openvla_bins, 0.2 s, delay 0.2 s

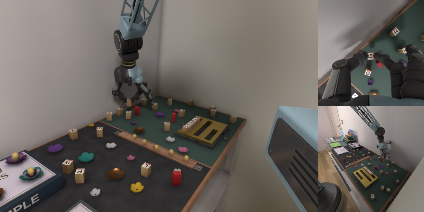R -135 -34 933, -9 72 68, 98 -7 21, 13, tips 0 -20 175, 30 102 173, 0 17 177, -30 97 175. Base. Camera 394, 6 -93 -37

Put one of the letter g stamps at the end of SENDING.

169 126 117 127 160 136 0 128 128 128 128 129 128 128 128 128 128 128 128 128 128 128
